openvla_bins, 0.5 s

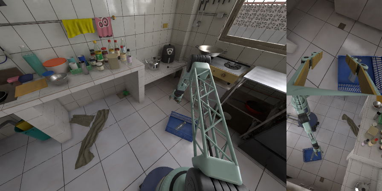R 448 77 1391, 9 41 91, 84 46 -29, 105. Base. Head -4 44. Camera 1450, 0 -72 -69

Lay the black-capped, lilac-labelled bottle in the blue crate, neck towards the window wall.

55 40 133 168 116 95 153 128 128 128 128 128
